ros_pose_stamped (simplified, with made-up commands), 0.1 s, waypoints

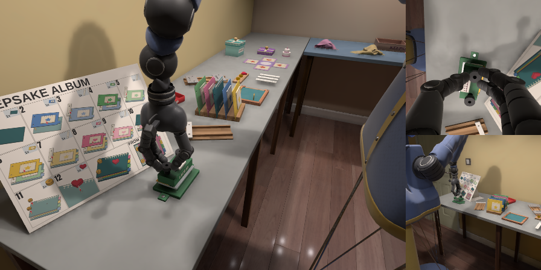R 604 117 93, 0 -1 -100, 99 12 0, 15, tips 0 -19 176, 15 19 178, -15 19 177. Base. Camera 303 552 509, 36 -77 -54, -90 -43 1
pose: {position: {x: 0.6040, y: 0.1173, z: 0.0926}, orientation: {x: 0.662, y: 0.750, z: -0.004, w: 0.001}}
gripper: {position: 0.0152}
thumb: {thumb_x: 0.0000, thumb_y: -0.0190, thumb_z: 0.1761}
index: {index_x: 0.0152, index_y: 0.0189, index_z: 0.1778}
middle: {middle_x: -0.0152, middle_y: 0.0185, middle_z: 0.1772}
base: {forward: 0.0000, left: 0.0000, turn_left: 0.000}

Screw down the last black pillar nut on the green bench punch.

pose: {position: {x: 0.6040, y: 0.1186, z: 0.0926}, orientation: {x: 0.730, y: 0.683, z: -0.004, w: 0.000}}
gripper: {position: 0.0007}
thumb: {thumb_x: 0.0000, thumb_y: -0.0100, thumb_z: 0.1721}
index: {index_x: 0.0152, index_y: 0.0108, index_z: 0.1752}
middle: {middle_x: -0.0152, middle_y: 0.0119, middle_z: 0.1749}
base: {forward: 0.0007, left: -0.0004, turn_left: 0.000}
